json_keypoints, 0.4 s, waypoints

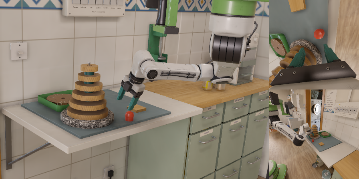R 771 187 105, 36 18 -92, -81 -43 -40, 64. Base. Camera -682 730 586, 90 -36 -26, -35 -93 7
{"arm": {"points": [727.4, 165.5, 215.2, 804.7, 205.4, 122.4, 736.4, 169.4, 88.4]}, "base": [0.0, 0.0, 0.000]}

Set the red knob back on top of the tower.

{"arm": {"points": [789.7, 157.1, 199.4, 827.0, 176.4, 79.3, 752.1, 137.6, 79.4]}, "base": [0.0, 0.1, 0.000]}
